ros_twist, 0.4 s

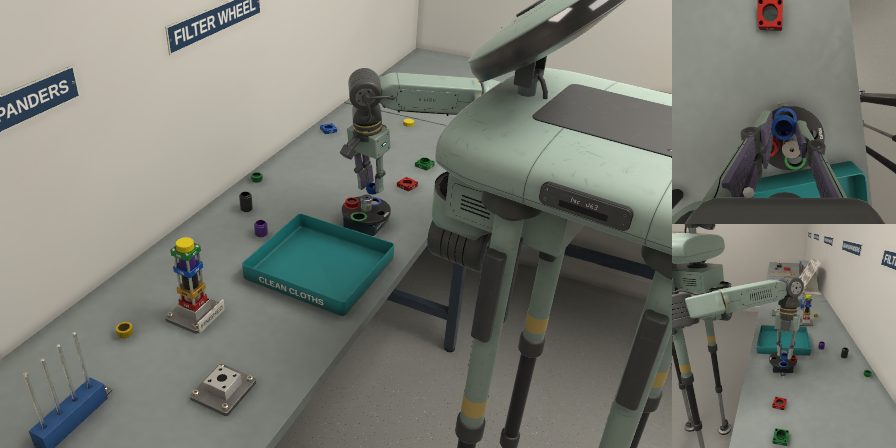R 556 -180 97, -1 -16 -99, -100 10 0, 29. Base. Camera -209 978 899, 50 -66 -55, -80 -60 0

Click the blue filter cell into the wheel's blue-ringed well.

twist: {linear: {x: -0.004, y: -0.004, z: -0.022}, angular: {x: 0.00, y: 0.01, z: -0.03}}
gripper: {position: 0.018}
cmd_vel: {linear: {x: 0.000, y: 0.000}, angular: {z: 0.000}}
